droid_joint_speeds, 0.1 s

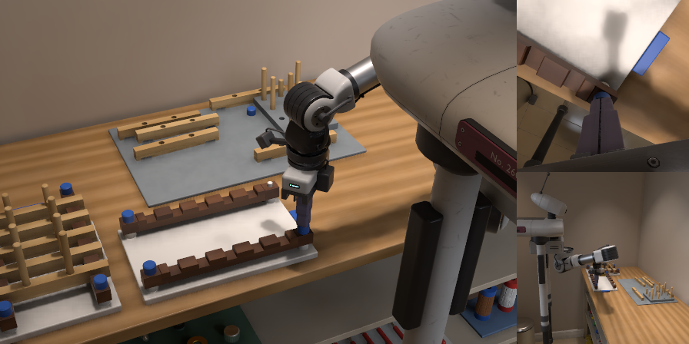R joints 46 109 -90 144 -78 74 53, 494 134 78, 0 1 -100, 70 -72 0, 0. Torso joints 652. Base. Camera -380 593 855, 76 -32 -57, -39 -92 0

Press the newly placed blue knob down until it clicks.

[0.00, 0.00, 0.00, 0.00, 0.00, 0.00, 0.00, 0.74, 0.000, 0.000, 0.000, 0.00]
